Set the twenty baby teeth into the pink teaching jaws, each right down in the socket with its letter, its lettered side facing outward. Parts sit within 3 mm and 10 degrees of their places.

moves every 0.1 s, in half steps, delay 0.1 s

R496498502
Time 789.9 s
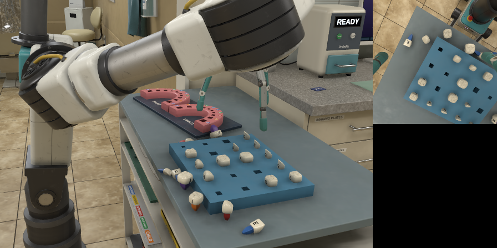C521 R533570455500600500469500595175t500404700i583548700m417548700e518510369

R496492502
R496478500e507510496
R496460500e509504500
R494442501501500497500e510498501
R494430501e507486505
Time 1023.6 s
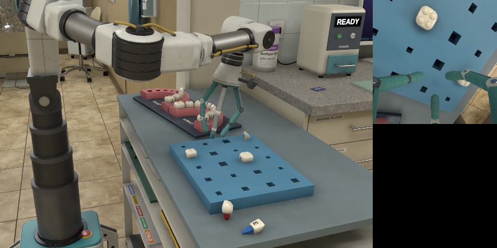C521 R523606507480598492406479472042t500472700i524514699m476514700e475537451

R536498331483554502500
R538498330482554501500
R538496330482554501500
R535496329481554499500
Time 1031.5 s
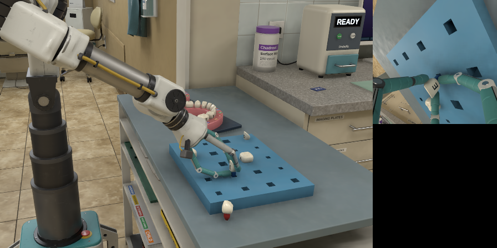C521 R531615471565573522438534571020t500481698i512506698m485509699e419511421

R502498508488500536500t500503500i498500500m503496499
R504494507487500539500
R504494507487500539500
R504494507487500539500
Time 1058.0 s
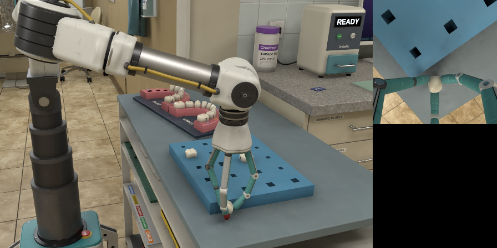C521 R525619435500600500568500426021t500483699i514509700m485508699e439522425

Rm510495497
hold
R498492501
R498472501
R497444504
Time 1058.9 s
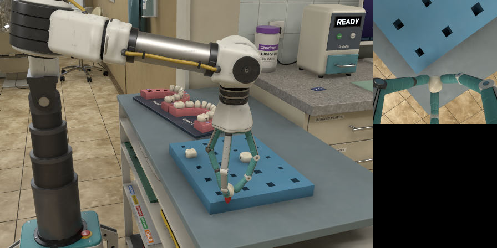C521 R525606437500600500567500426021t500483699i514509700m485508699e437520425

R465462642498526501500
R461480660498530501500
R457492669500532500500
R458498670500532500500
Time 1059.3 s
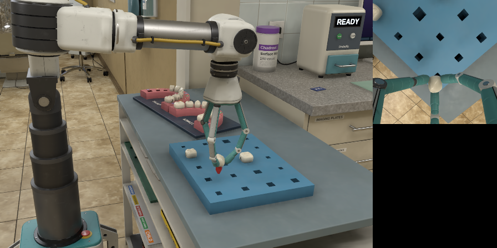C521 R520600461500600499554499416021t500483699i514509700m485508699e439520425

R456498671500532500500
R457498673500532500500
R457498673500532500500
R459496672500532500500e583540549
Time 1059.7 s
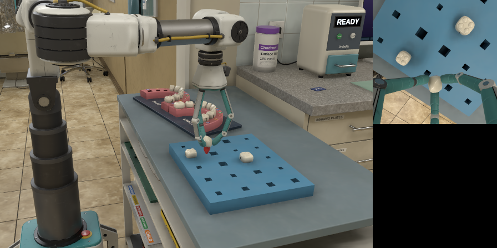C521 R515600485500600498541498409021t500483699i514509700m485508699e445524428

R458496670500534500500
R458496670500534500500i489491496m511496497
R456498671502534499500
R456498671502532499500
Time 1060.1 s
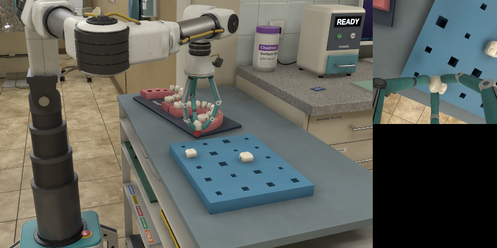C521 R509600515500600498521498402021t500483699i515508700m486509699e464533440

R456498671499532498500
R456496671499532498500i487492495m509494496e599538621
R458498670499532498500e594536636
R458498670499532498500e586532642
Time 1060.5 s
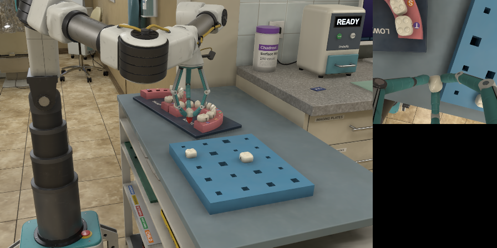C521 R503600542501600498504498400021t500483699i515508700m486509699e482540460

R457498669499532498500t500509497i486492494m510494496e576522650
R456498671501532497500i486492495e569504654
R456496671501532497500e559488657
R456496671501532497500i487491495e550474661
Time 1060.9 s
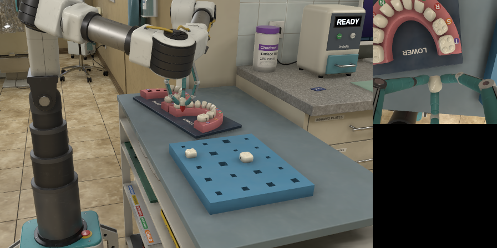C521 R498600566501600497489497401020t500483699i514508699m485508699e492542478

R457496669502532499500e536480664
R457498669502534499500e522490668
R457500669502534499500
R458498670501532497500
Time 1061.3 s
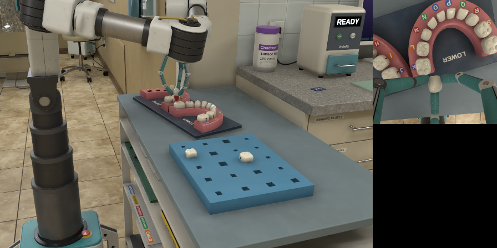C521 R492600593501600497471497404020t500483699i514508700m485508699e500539505

R456498671501532497500
R456498671501532497500
R455498670501532497500
R457498669501532497500
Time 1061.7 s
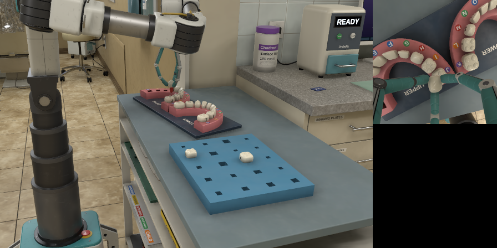C521 R487600620501600496454497411020t500483699i514508700m485508699e499539533

R457502661501530497500t500510497i486490494m512493496
R461510648501528497500t500511497i484489493m514493495
R471526611501520497500
R481538569501514497500
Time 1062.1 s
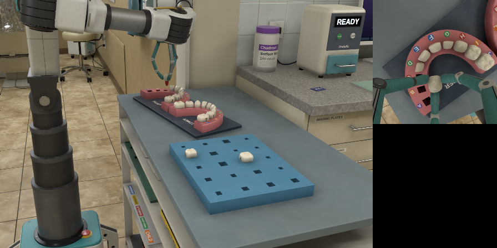C521 R481602648501600495439496420020t500483699i514508699m486508699e488537563

R490534533
hold
R497506504
hold
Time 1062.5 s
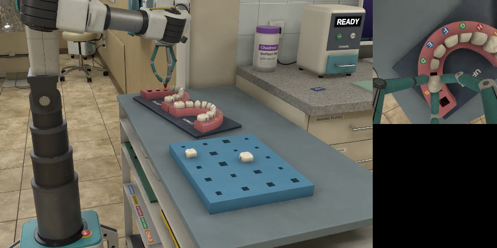C521 R480606652501600495437497423020t500483699i514508699m486508699e486539567

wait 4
R497498499
hold
hold
R498516496503500501500
R498532496506502499500
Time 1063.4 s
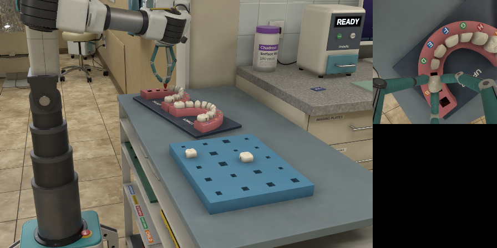C521 R480607652501600495437497422020t500483699i514508699m486508699e486539566

R498546496
R499546498504502500500t500509497i488492495m510494496
R498534501t500503499i496497499m503498499
R498520501t500499500i501500500m500501500
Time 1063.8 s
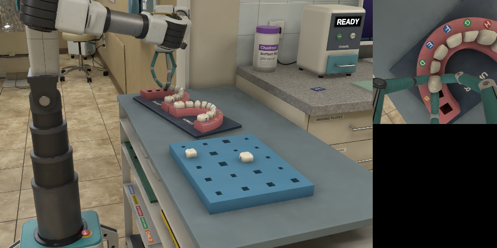C521 R480613652502600498436500423020t500483699i515508699m485508699e486542564

R497510499t500499500i501501500m499501500
Rt500498500i501501500m498501500
Rt500498500i502501500m498501500
Rt500494500i506503500m495503500
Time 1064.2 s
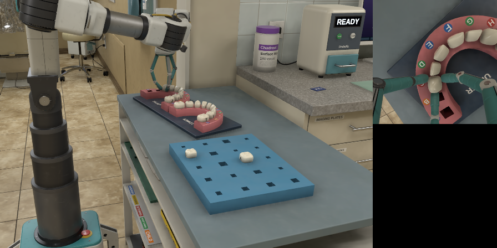C521 R480615652501600499436500423025t500480699i516509700m483510699e486544564

R498498501t500494500i507504500
Ri506504500
Ri502502500m498501501
R498484501m498501501
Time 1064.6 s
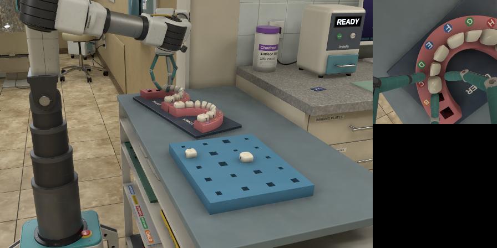C521 R480615652501600498436500423037t500475699i523513700m480512699e486544564

R497460499i499499500
R502446474
R512450430
R521468382t500498501i502501500m498501500e553506392
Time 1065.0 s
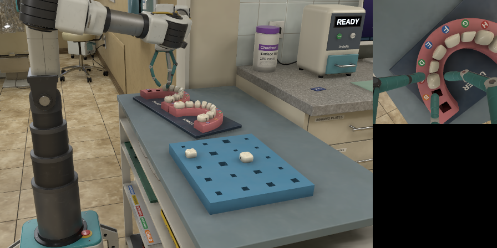C521 R480610650501600499436500423038t500474699i522513700m478513700e487542563

R528484349
R529492334t500498500
R531496329
R531496329498502501500
